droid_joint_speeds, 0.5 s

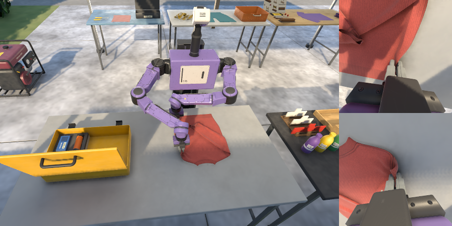R joints 79 33 90 82 -66 -96 77, 558 -125 16, -1 8 -100, 3 -100 -8, 8. L joints 82 -6 81 93 -64 -105 135, 319 -128 14, 0 8 -100, 2 -100 -8, 9. Torso joints 700. Base. Camera 1225 -284 999, -71 8 -70, 8 100 3

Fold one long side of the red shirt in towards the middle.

[0.00, -0.02, 0.00, -0.02, 0.02, 0.01, 0.00, 0.95, 0.02, 0.03, -0.01, 0.04, 0.00, 0.01, 0.01, 0.94, 0.000, 0.000, 0.000, 0.000]
